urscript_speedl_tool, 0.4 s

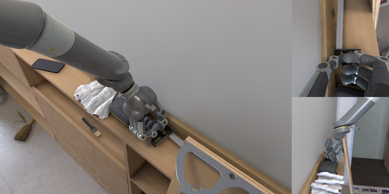R 47 648 495, 53 84 -8, -70 38 -61, 0, tips 0 1 176, 30 14 132, 0 15 132, -30 14 132. Camera 683, 0 71 70, 100 0 0

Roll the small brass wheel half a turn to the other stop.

speedl(in_tool([0.028, -0.026, -0.042, 0.00, -0.11, 0.05]), a=5)
rq_move(255)
set_thumb([0.000, -0.003, 0.002])
set_index([0.000, 0.000, 0.000])
set_middle([0.000, 0.000, 0.000])
set_ring([0.000, 0.000, 0.000])
